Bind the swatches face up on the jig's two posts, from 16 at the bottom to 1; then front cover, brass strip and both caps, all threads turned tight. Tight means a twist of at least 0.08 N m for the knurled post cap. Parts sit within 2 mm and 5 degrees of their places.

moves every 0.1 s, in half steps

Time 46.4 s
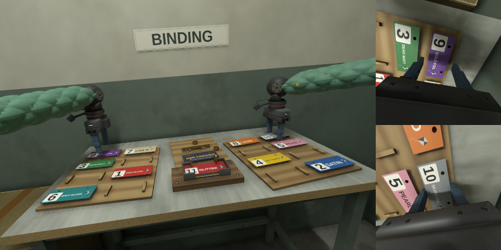C517 R587578432500600500477500597055e688503355 L405571417500600500492500600069e380518291

R480464482
R462464470
R444466456500502500500e469474519
R428468443500504500500e460472525
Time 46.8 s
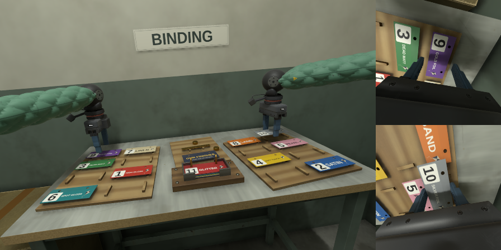C517 R579571425500600500478500598055e686500356 L405571417500600500492500600069e380518291

R421472437e455470527
R420478435500502500500
R422480439500504500500
R419478438
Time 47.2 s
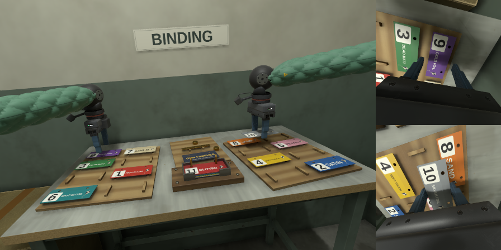C517 R562567412501600500481500598055e678494361 L405571417500600500492500600069e380518292

R422478439e443472529
R421478437501502502500e438470529
R421478437500504500500e435472531
R423480438498504501500e432474529
